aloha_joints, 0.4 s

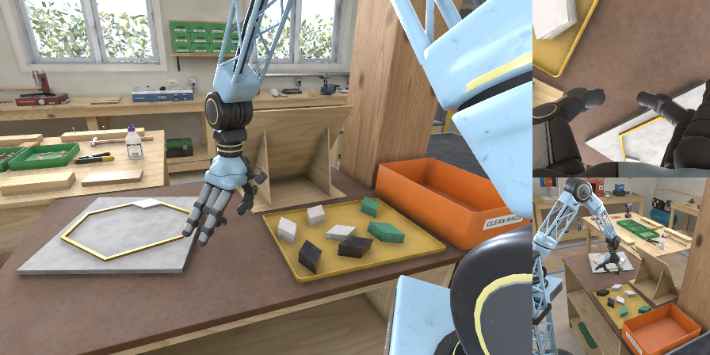R joints 39 33 8 115 -7 32 -106, 562 -321 942, 2 0 -100, 19 98 0, 45, tips 0 -35 158, 30 125 157, 0 33 160, -30 119 162. Torso joints 544. Base. Camera 197 210 1329, 41 -82 -39, -89 -45 1
[0.679, 0.571, 0.132, 1.999, -0.125, 0.562, -1.843, 0.30, 0.000, -0.035, 0.158, 0.030, 0.125, 0.157, 0.000, 0.033, 0.160, -0.030, 0.119, 0.162, 0.544, 0.000, 0.000, 0.000]

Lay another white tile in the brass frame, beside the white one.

[0.845, 0.520, 0.132, 2.104, -0.123, 0.519, -1.958, 0.30, 0.000, -0.036, 0.158, 0.030, 0.125, 0.157, 0.000, 0.034, 0.160, -0.030, 0.124, 0.156, 0.544, 0.000, 0.000, 0.000]
